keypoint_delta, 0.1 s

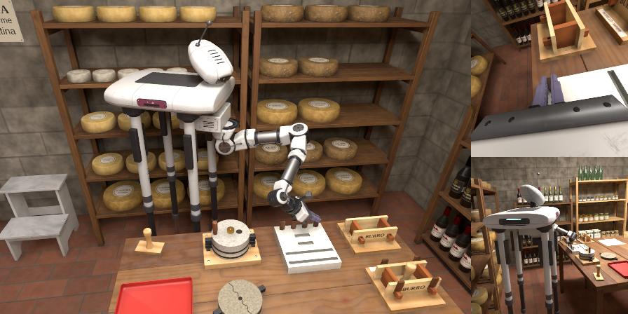R 360 870 1002, 81 57 11, 14 -1 -99, 7. Base. Camera 951, 1 50 87, 100 -1 0

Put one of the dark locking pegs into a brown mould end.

R500490500501500494499500506 B500500500
